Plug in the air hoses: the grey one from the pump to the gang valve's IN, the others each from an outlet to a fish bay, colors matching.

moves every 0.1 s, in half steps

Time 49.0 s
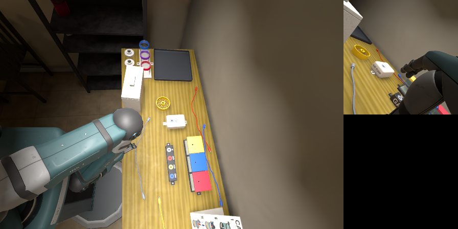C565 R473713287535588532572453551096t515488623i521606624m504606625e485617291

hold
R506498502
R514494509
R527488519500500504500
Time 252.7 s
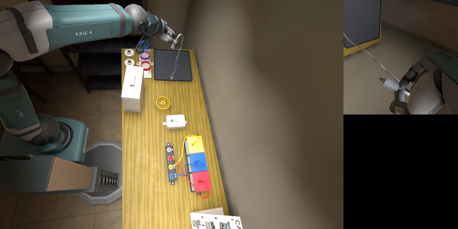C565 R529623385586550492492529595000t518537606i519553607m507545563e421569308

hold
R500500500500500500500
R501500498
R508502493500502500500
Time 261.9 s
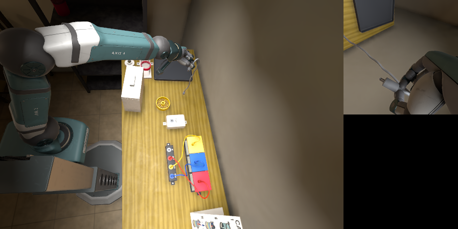C565 R552643374585550481505529596000t518537606i519553607m507545563e437575315

hold
hold
hold
hold
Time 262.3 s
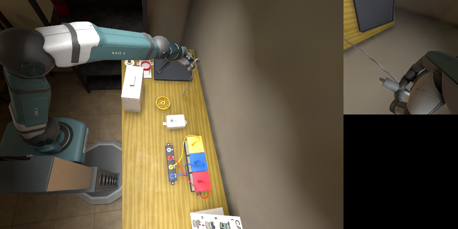C565 R552643374585550481505529596000t518537606i519553607m507545563e437575315

hold
hold
hold
hold
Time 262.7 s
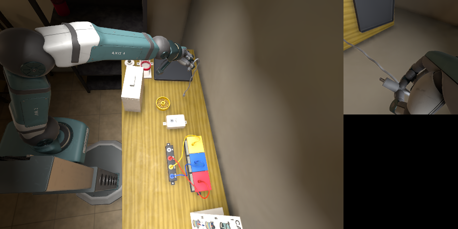C565 R552643374585550481505529596000t518537606i519553607m507545563e437575315

hold
hold
hold
hold
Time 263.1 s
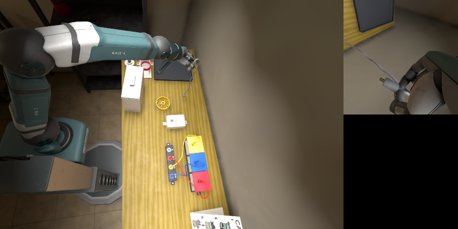C565 R552643374585550481505529596000t518537606i519553607m507545563e437575315

hold
hold
hold
hold
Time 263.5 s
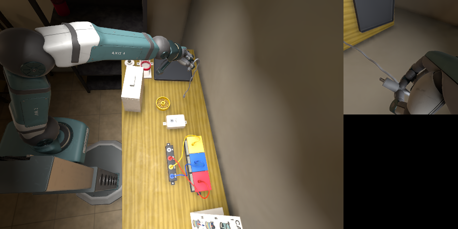C565 R552643374585550481505529596000t518537606i519553607m507545563e437575315

hold
hold
hold
R502510497
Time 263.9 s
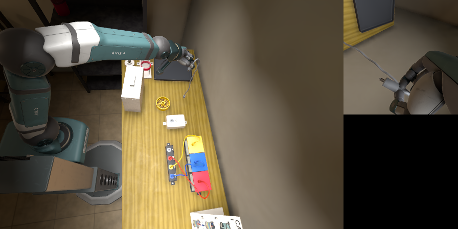C565 R552643374585550481505529596000t518537606i519553607m507545563e437575315

R506522494501502498500
R511534492
R514540492502502497500
R515544490502504497500
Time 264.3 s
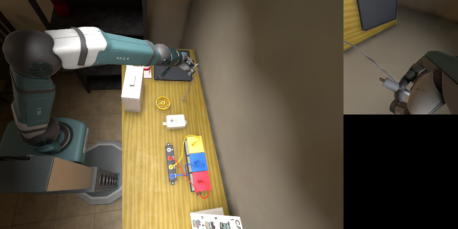C565 R554650372585548480507528596000t518537606i519553607m507545563e439576316

R513546489502504497500
R514544487502504497500
R514544483502504497500
R515546469501506498500
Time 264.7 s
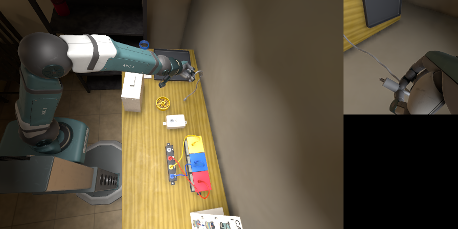C565 R557660369585547478510526596000t518537606i519553607m507545563e444579317

R515548456501508498500
R514546446501510498500
R513544443500510500500
R514542442500510500500
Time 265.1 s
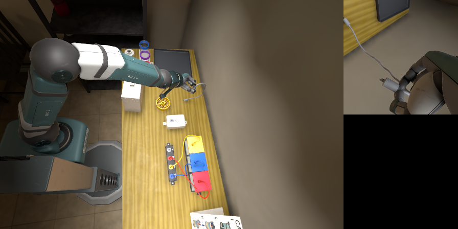C565 R560670357584547472517526595000t518537606i519553607m507545563e448581316

R515540440500510500500
R515542440500510500500
R513542439500510500500
R512542438500512500500
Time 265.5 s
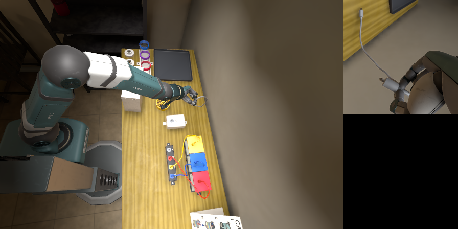C565 R563679344582547466525525594000t518537606i519553607m507545563e453584314

R509544439499512502500
R502544439501512503500
R494544440503512504500
R484548434504514505500
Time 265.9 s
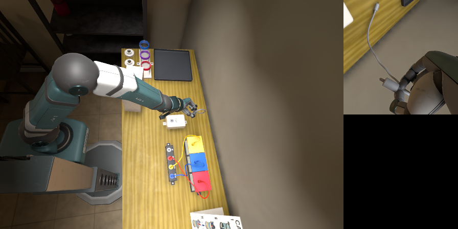C565 R563689331577549459532525591000t518537606i519553607m507545563e458586311

R473554428506516506500
R462556429508518507500
R454554431509520509500
R448554432510520510500
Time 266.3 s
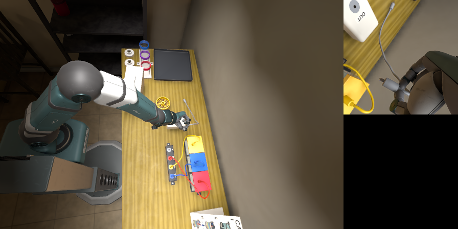C565 R553701316568556453543521588000t518537606i519553607m507545563e461588307

R446556433510522510500
R446556431510522510500
R447554434511522509500
R453548440510520508500
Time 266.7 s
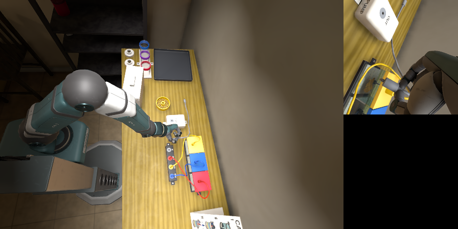C565 R541713303556564448555517582000t518537606i519553607m507545563e463590302

R460540448508518507500
R472528464504512505500
R483516477503508504500
R492508486
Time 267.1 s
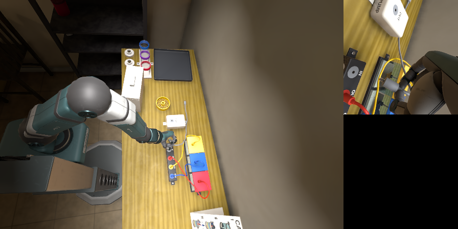C565 R536719296550568446561517577000t517537606i519553607m507545563e466592299

hold
hold
hold
hold
R500502500499500497500
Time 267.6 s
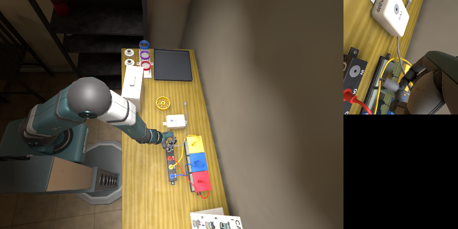C565 R536719295550568446561517577000t517537606i519553607m507545563e466592299

R500502500499498493500
R502504501496496486500
R502508501495496481500
R502512501493494476500
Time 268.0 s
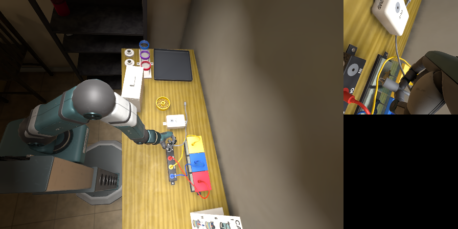C565 R536720295557562446561513578000t517537606i519553607m507545563e469595299

R502514501493494471500
R503514499492494468500
R503516499491494467500
R503518499490496469500
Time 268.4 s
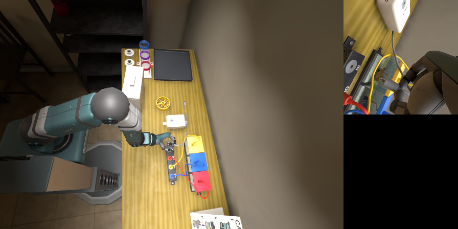C565 R537722295571544445559504580000t518537606i519553607m507545563e477606300

R500520500491496470500
R497526501495498477500
R497532501496498482500
R498530499498500487500
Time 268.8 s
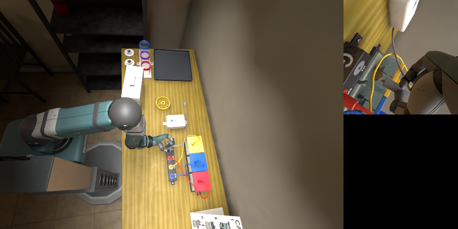C565 R538727296578529445558497581000t518537606i519553607m507545563e485620300

R500524500
R500512500
hold
R500500500500500500500
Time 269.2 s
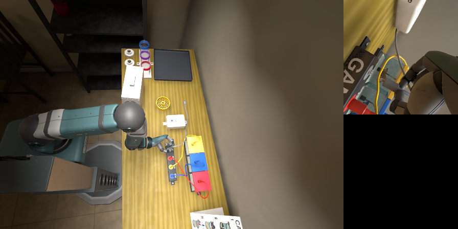C565 R538730295579527445558496581000t518537606i519553607m507545563e486625300

hold
hold
R500508500
R500516500
R500520500
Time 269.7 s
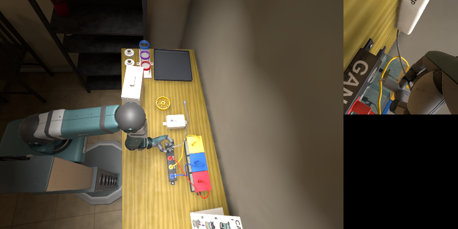C565 R538732295579527445558496581000t518537606i519553607m507545563e487627300

R499518502
R501514503
R500512500
R500510500
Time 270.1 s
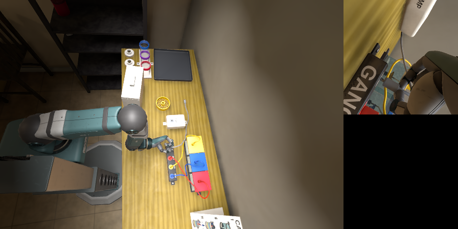C565 R538735295579526445558496581000t517537606i519553607m507545563e488630300

R500510500
R500510500
R500510500
hold
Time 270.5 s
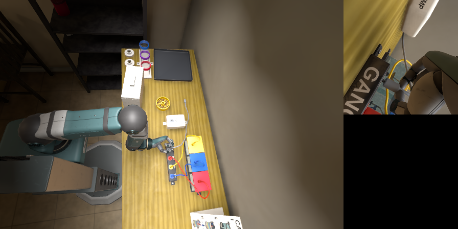C565 R538736295579526445558496581000t517537606i519553607m507545563e488631300

hold
hold
hold
R496508500498500503500
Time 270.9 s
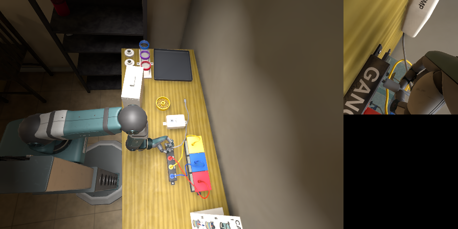C565 R538736296579527445558496582000t517537606i519553607m507545563e488631300

R493510501499500506500
R491512500499500506500
R491514500499500506500
R494516499500500504500
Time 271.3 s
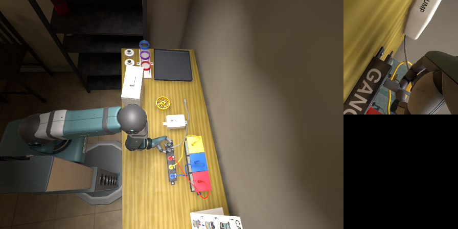C565 R537737296578529445558499582000t516538605i519553608m507545563e488630301

R496516500
hold
hold
R498518499
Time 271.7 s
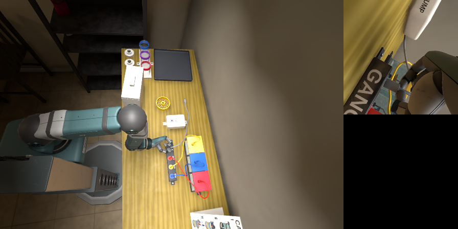C565 R537738296578529445558498582000t515538605i519553608m507545563e488630301

R497520498
R497520498498500503500
hold
hold
R497516498
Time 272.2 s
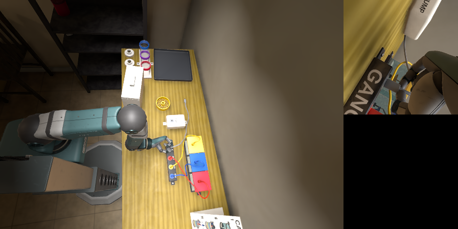C565 R537738296578530445558498582000t515538605i519553608m507545563e488630301

R497512498
R497508498
R497502498
R497498498
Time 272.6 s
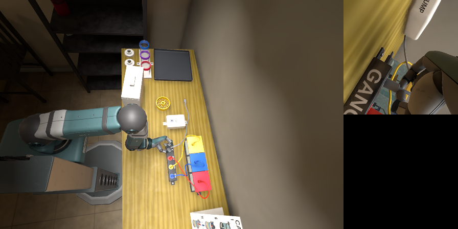C565 R537737296578530445558499582000t516538605i519553608m507545563e488630301

R498496499
hold
hold
Ri504484489
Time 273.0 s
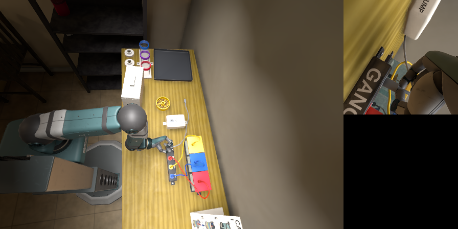C565 R537737296578530445558500582000t517538605i519553608m507545563e488629301

Rt502510495i502491493m500500502
Rt501498500i500504498m500499506
R497498501t500492501i498513500m500497509
Rt500490500i498514500m500499508
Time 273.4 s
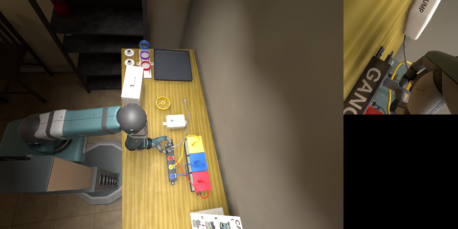C565 R536737295578530445558500582000t517536605i519558607m507543568e488629300

Rt500489503i498512501m499500506
Rt500494501i499504500
hold
Ri500499500
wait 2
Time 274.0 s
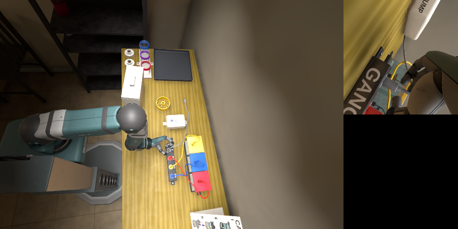C565 R536737296578530445558500582015t517526607i517568608m506543574e488629301

R493498505500498500500
R483494511
R474486518501496503500
R470476522499494506500
